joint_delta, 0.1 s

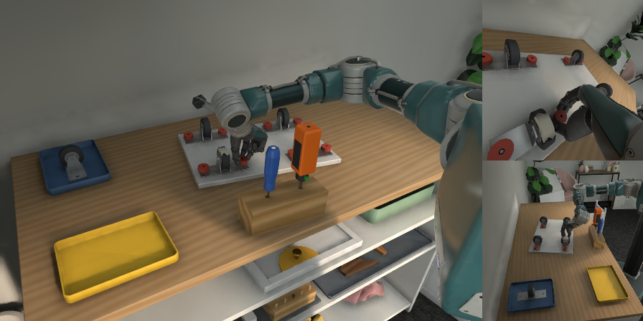R joints 79 54 -87 99 57 -113 144, 526 -327 42, 9 -3 -100, -19 -98 1, 21, tips 16 30 123, 24 65 125, 7 66 125, -10 40 63, -21 39 57. Torso joints 609. Base. Camera 232 443 557, 30 -79 -54, -93 -37 3

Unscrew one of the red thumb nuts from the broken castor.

R506543489562454560393485t502530488i498483494m499484493r500500498l501501498 B500500500
